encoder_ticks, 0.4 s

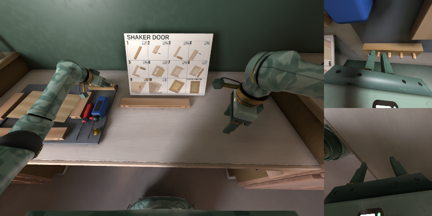R joints 92 59 -81 130 124 -114 39, 401 -230 903, 1 0 -100, 94 -34 0, 66. L joints 54 32 -25 73 69 -81 14, 692 314 813, 54 -20 -82, 35 94 1, 18. Torso joints 244. Base. Head 0 53. Camera 181 0 1270, 60 0 -80, 0 -100 0
3098,2717,1124,3532,3458,749,2489,66,2661,2407,1762,2881,2838,1123,2204,18,244,0,0,2048,2048,2649

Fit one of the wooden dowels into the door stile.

3098,2716,1124,3531,3458,749,2489,66,2654,2399,1778,2878,2830,1118,2195,0,244,0,0,2048,2047,2649
